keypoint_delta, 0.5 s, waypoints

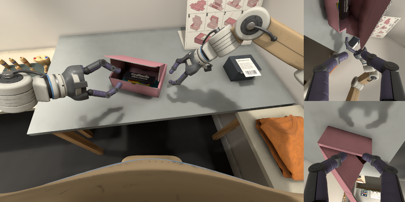R 85 453 383, -53 83 16, -8 14 -99, 31, tips 0 -24 146, 0 24 146. L -110 338 278, 74 44 52, -4 -73 68, 26, tips 0 22 146, 0 -20 146. Base. Head 0 60. Camera 565, 0 87 50, 100 0 0

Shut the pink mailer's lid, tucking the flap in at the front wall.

R430516374544467577531496602t500503500i500496500 L500499500500501499500501498t500500500i500500500 B500500500 E500499
